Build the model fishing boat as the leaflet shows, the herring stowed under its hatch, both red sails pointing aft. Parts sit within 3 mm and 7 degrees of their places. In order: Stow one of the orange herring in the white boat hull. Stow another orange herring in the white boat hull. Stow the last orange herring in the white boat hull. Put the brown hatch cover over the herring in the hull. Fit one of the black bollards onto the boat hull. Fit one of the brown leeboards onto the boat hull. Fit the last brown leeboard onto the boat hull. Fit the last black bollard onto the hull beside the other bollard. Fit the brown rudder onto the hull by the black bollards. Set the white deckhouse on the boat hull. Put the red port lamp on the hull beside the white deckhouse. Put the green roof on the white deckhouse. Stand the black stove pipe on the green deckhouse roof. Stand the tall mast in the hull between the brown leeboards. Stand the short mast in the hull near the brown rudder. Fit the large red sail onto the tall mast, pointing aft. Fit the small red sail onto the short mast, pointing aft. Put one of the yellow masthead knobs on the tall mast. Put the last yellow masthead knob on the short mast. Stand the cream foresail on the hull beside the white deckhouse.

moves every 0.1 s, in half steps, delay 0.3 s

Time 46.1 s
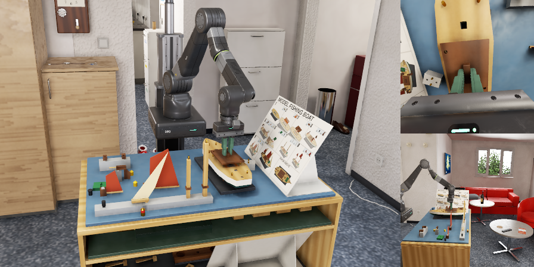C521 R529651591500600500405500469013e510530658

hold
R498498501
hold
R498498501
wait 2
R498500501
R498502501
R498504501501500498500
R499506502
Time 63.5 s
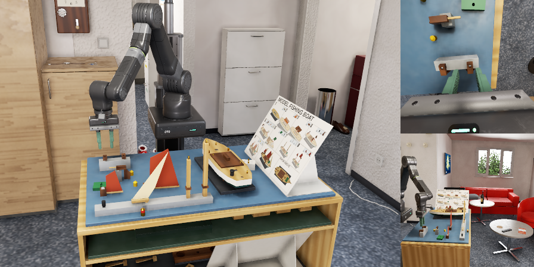C521 R408653605501600500403501474034e447527657

hold
R501498502
hold
hold
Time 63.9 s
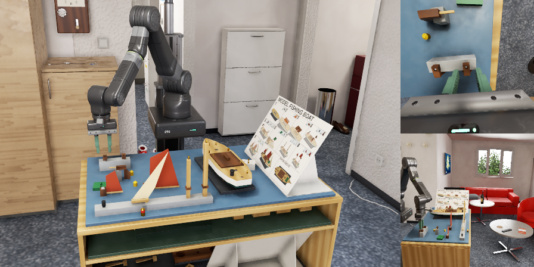C521 R406657606500600500403500474034e445530655

hold
R504498501
hold
R503498503
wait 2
R501512502494502498500
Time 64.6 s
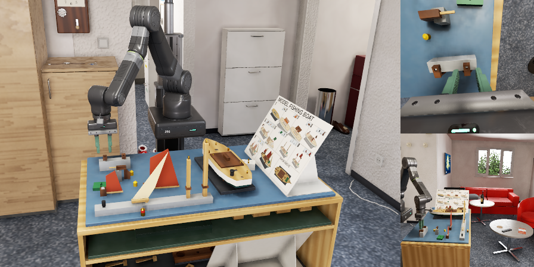C521 R406657606500600500403500474034e445530655

R501526502490502499500
R501530502
R501524502498500499500
R501514502
hold
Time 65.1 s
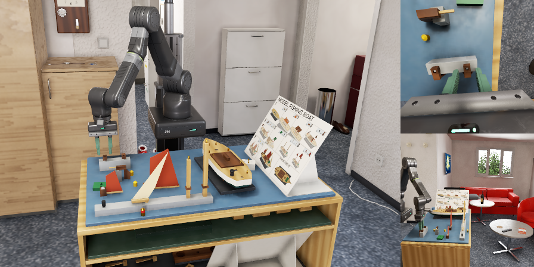C521 R407660606501600497403500475034e444531654

hold
R501498502500500500466
hold
hold
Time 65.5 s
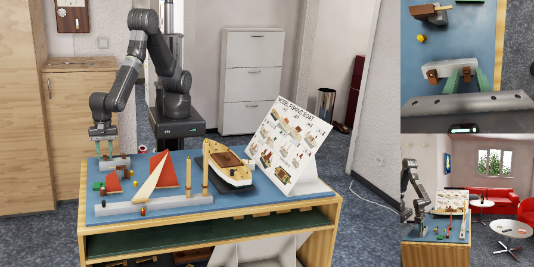C521 R407664606501600495403500475034e443533652

hold
hold
hold
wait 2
R502480501
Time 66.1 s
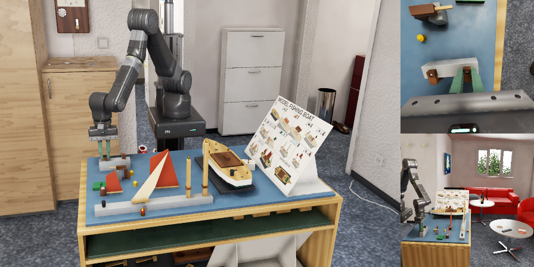C521 R407664606501600495403500475015e443533652

R502460501
R502442501
R505436503
R524442504500508500500
R550454505500518500500
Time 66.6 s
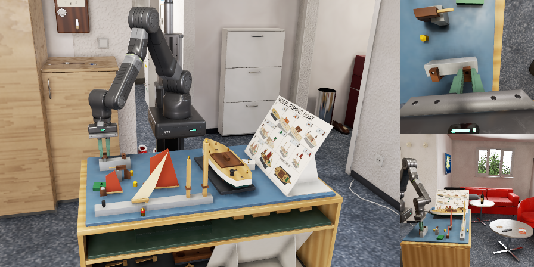C521 R407660606501600495403500475015e444530654

R583462508500528500500
R607464510500536500500
R621470511502540501500
R627476511502542499500
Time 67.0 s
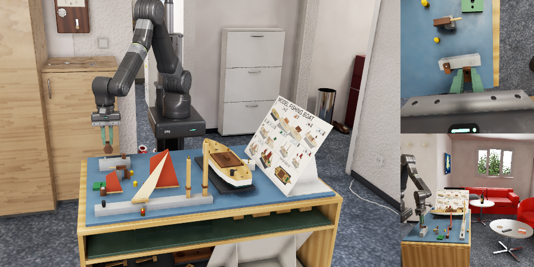C521 R412648606501600495402500482015e450523662

R629478512501544498500
R629480512501544498500
R629484512501544498500
R632488510502544499500
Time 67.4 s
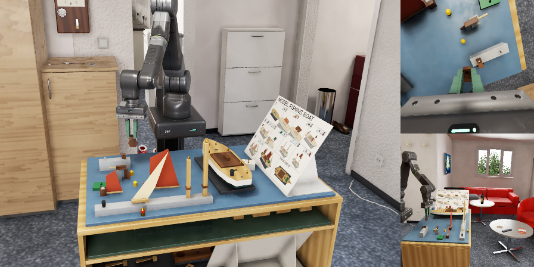C521 R438641608499600496401499512015e465516669

R632488510503544497500
R631490512501544496500
R631492512501546498500
R632494510501546498500
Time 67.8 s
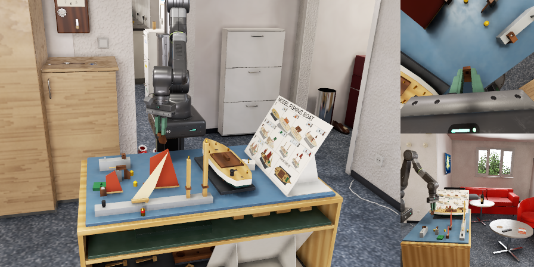C521 R467638610497600497410499544015e479512675

R632498508501544496500
R630502510501544496500
R624506510501542496500
R616510508499540496500
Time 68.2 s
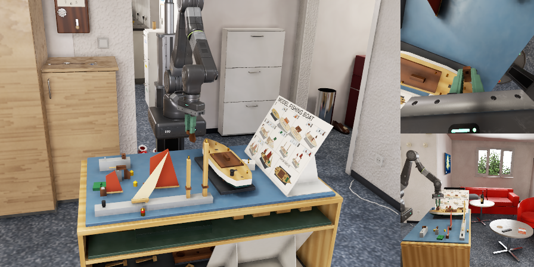C521 R496636613497600499431499572015e491512678

R595518507499532498500
R571526504501524498500
R539540502501514498500
R512548501
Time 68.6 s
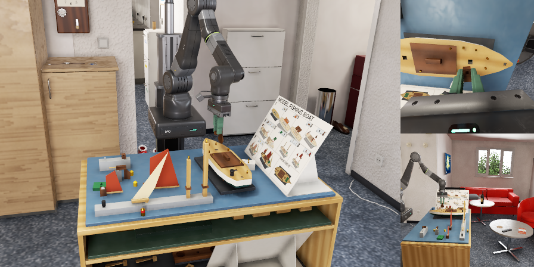C521 R524638615499600500458500591015e503515678

R499544502
R498534501
R498518499
hold
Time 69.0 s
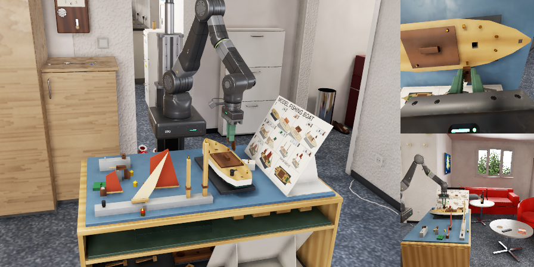C521 R534645615499600500469500595015e511520674

hold
R499498502
hold
hold
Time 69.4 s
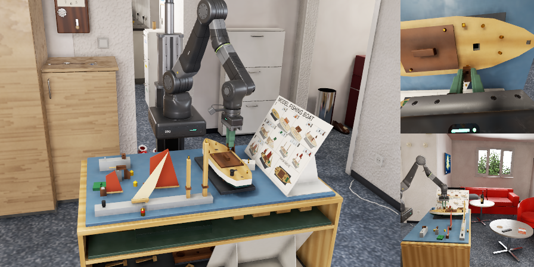C521 R534651615500600500468500595015e512522671

R496498501
hold
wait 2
R498500501
R499502502501502498500
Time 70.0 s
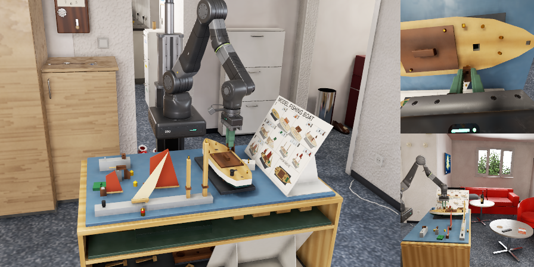C521 R534651615500600500468500595015e512522671

R499506504
R499506502
R498506501
R498508501
R498510501
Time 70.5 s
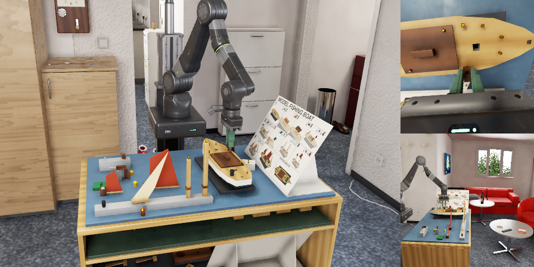C521 R534651615500600500469500595015e512522671

R499508502
R499508502
R498508501
R498504501
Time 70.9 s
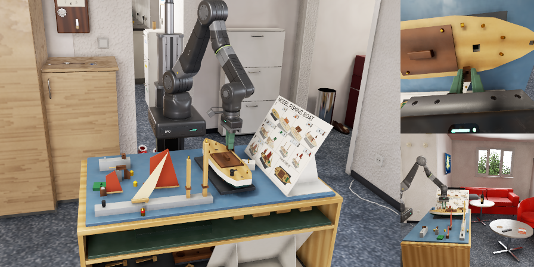C521 R534653615500600500469500595015e513523670

hold
hold
R499502502500500500511
hold
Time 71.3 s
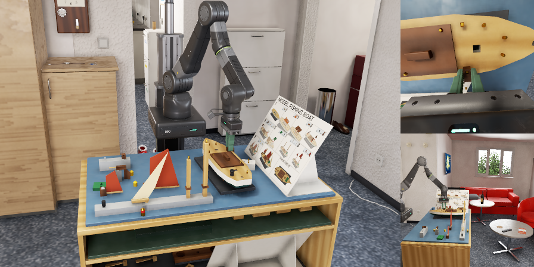C521 R534655615500600500469500595015e514524669

hold
hold
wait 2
R500492500
R500476500
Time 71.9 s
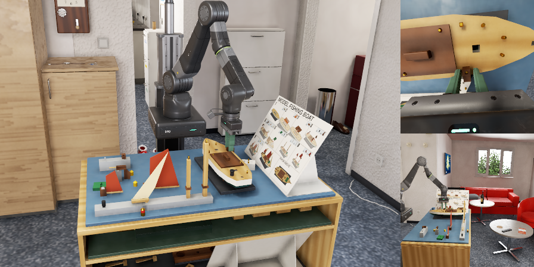C521 R534655615500600500469500595026e514524669

R487464501500500500523
R465460501
R436464500
R405472498498502499500
R385480496
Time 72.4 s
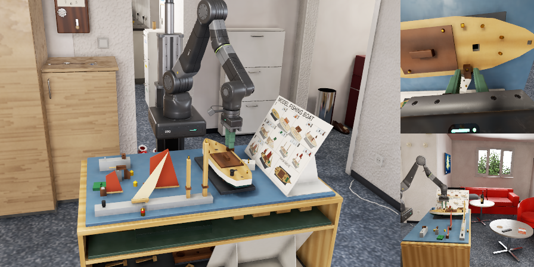C521 R533651615500600500469500595026e512522671

R374486498498502499500
R372490497498502499500
R370494499
R370498499498502501500
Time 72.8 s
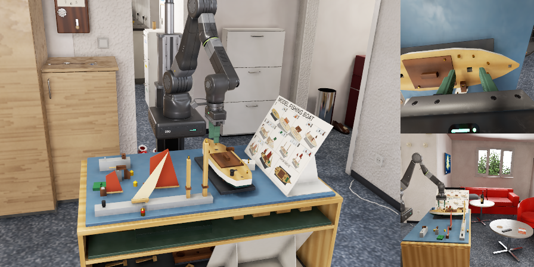C521 R514645614501600499470501595049e500516674

R371502497
R372504497498502501500
R372506497498502501500
R371510497498502501500
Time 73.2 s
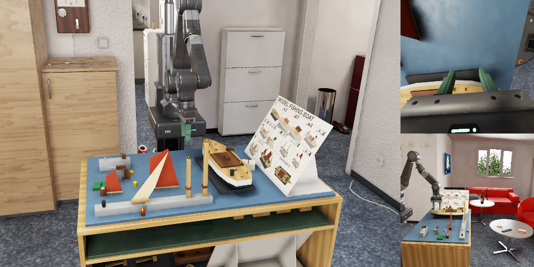C521 R489644614502600499471502596049e486513674

R371514497498502501500
R377518496
R383522496498502501500
R399528498
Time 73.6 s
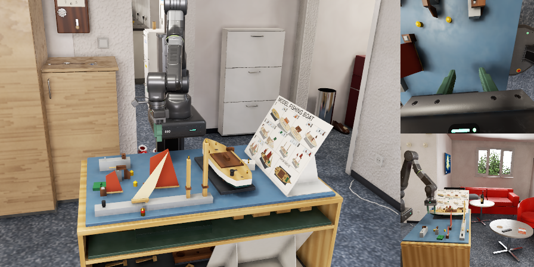C521 R460645613502600497473504596049e473514670

R422532498499502502500
R451534497
R479532501
R496522501
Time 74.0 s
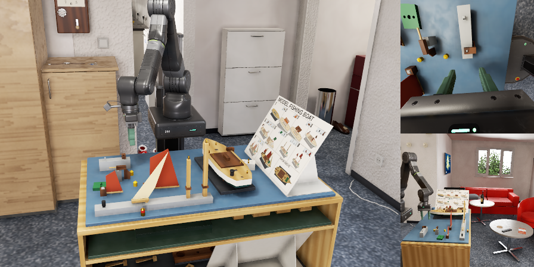C521 R433649612502600495474505596049e459519664

R501508502
hold
hold
hold
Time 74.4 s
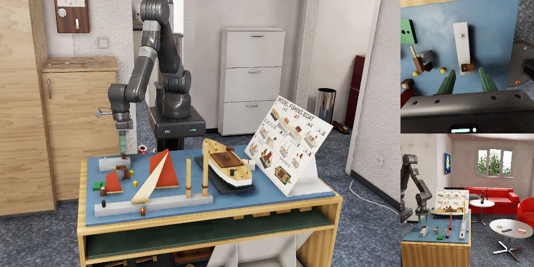C521 R424657612502600495475505597049e454523659

hold
hold
R503498503
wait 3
R502514501
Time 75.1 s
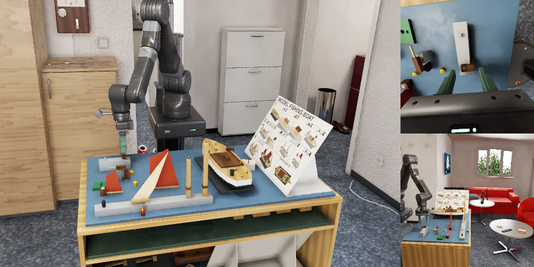C521 R424657612501600495475505597049e455523659

R502530501
R502532501
R501524502
R501512502
hold
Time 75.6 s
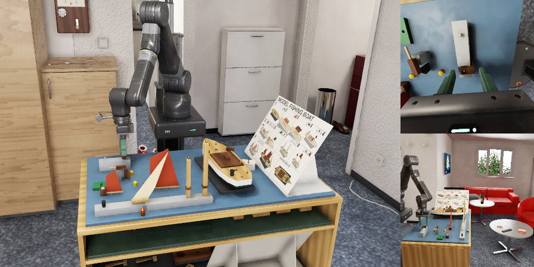C521 R425662611501600495475505597049e454525657

hold
R501498502498500499460
R501498502498500499460
R501498502500500500460
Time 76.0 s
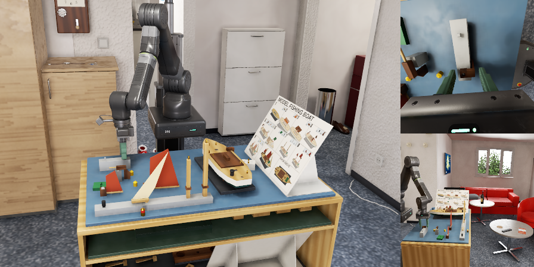C521 R425664611501600495475505597049e453527655

hold
R501498502500500500460
R501498502500500500469
hold
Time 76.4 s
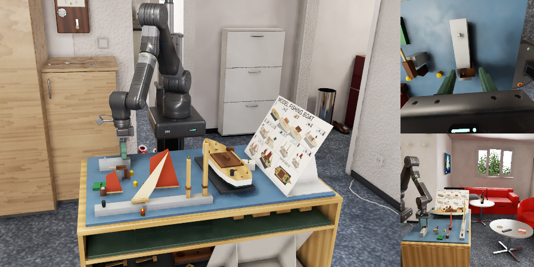C521 R425664612502600495475505597037e453527655

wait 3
R499482502
R499462502
R502442501
R506432502500498500500
R525436500500486500500
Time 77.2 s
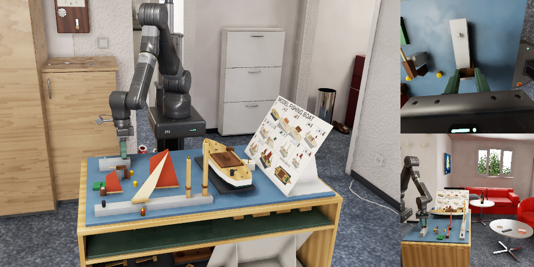C521 R425663612502600496475505597030e453527655

R552448499500472500500
R585456498502456501500
R608460498502442501500
R623466497502434501500
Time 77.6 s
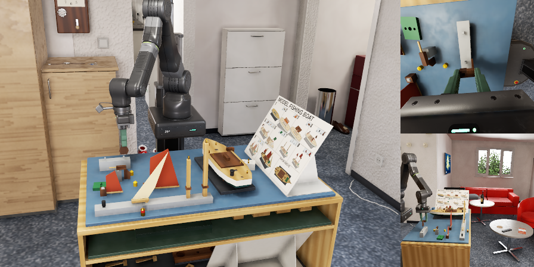C521 R425651611502600495473505596030e457520664

R627474497502432501500
R629480497502432501500
R630484495502430501500
R630488495500430500500
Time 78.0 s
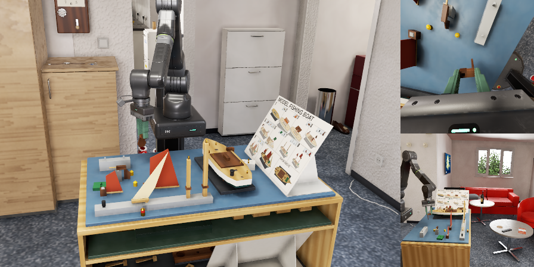C521 R449641610502600497434504575030e469514671

R630494495500430500500
R625500496500430500500
R621506495499434502500
R604516497500444500500
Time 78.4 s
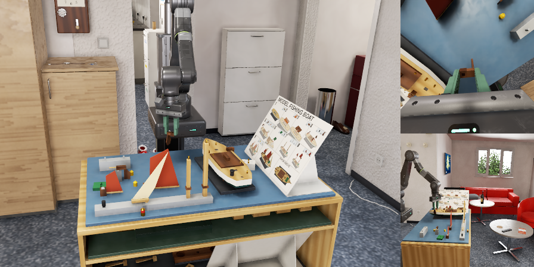C521 R478637609501600499405502531030e482513674

R582526497500454500500
R548538498500472500500
R520548501500488500500
R504544501
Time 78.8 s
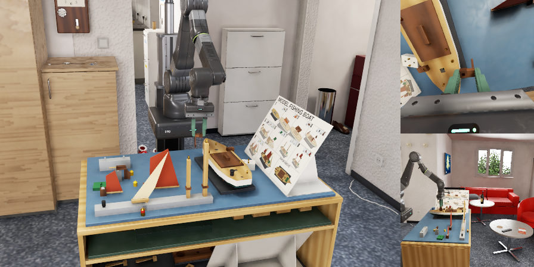C521 R501638608500600500401500486030e494515673

R500532500
R498516501
R499504502
hold
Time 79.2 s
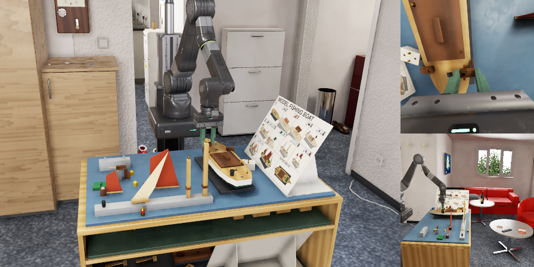C521 R511648607499600500405499468030e500520667

hold
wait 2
R496498501
hold
R498500501
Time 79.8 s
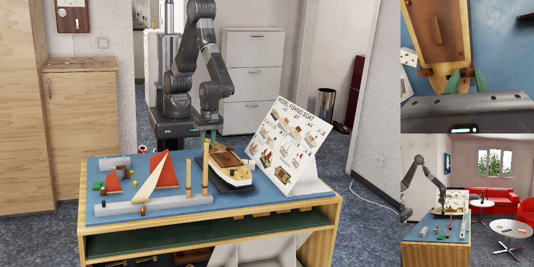C521 R511651608500600500405500469030e501521666

hold
hold
hold
hold
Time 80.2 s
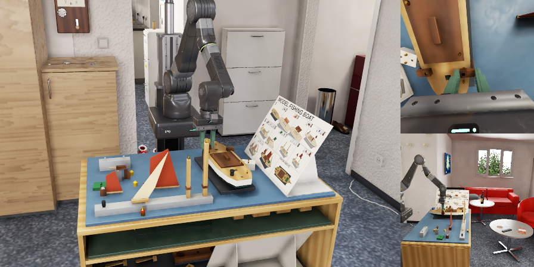C521 R510651607500600500405500469030e501521666

R499502502
R498506501499498502500
R498508501
R499508502500500500500
R499506502
R498508501
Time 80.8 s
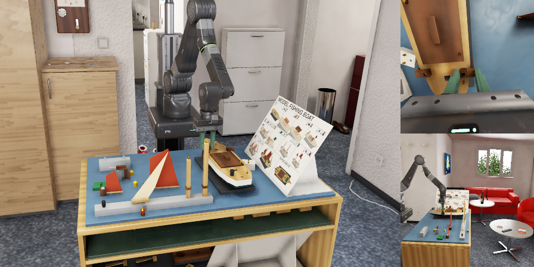C521 R510652607499600500405499468030e501521665

R499508502
R499508502
R498508501
R498506501
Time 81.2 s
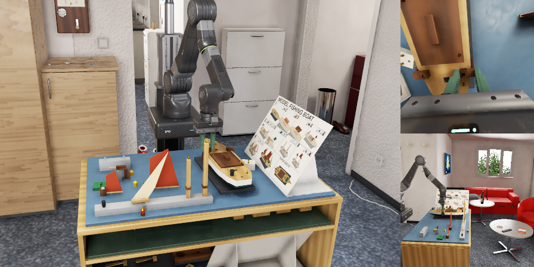C521 R510654608499600500405499468030e502522664

hold
hold
R499500502500500500511
hold
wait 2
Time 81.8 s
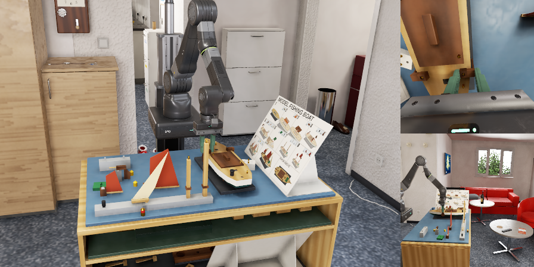C521 R510655607499600500405499468030e502523663

hold
hold
R498490501
R498474501
R506460510500500500495
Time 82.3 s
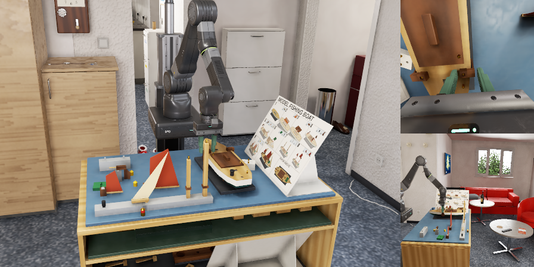C521 R510655608499600500405499468041e502523663

R521448524
R540448544500502500500
R559454565
R574462580500502500500
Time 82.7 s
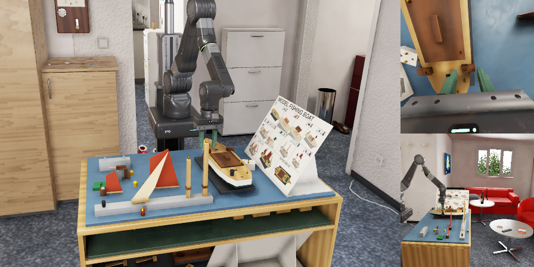C521 R511649609499600500405499468041e501521667

R580470588
R582478590501502498500
R582484590501504498500
R584490590
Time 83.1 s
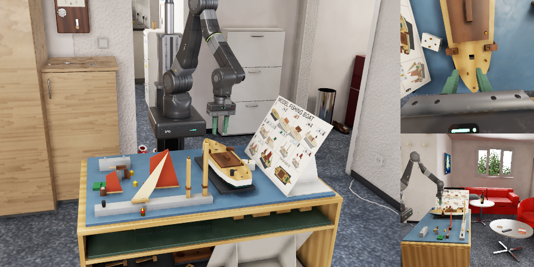C521 R526640624499600500405499470036e503514681

R583496592502502499500
R583500592
R584504590501502498500
R582512588501504498500
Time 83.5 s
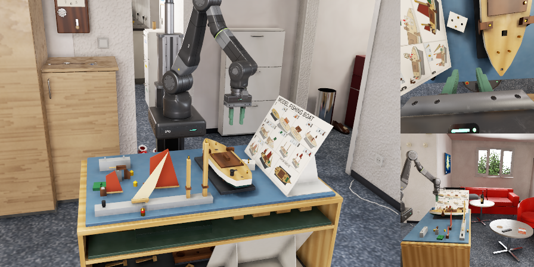C521 R542637641499600499404499471036e507510694

R581518586
R569528574501502498500
R551540557
R532554533
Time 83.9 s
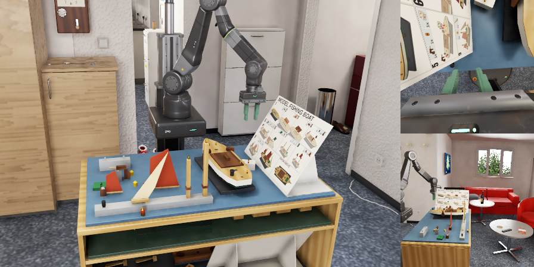C521 R563638664499600499404499474036e514511703

R513570514
R501576502
R498574499
R498560499
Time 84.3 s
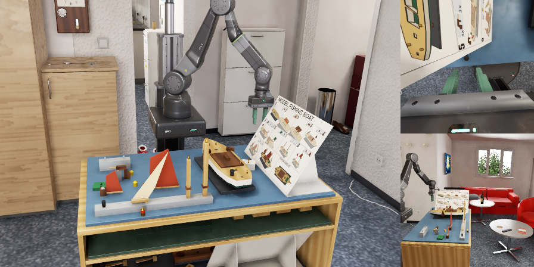C521 R573649674499600499403499474036e525515706

R498542499
R498524499
hold
hold
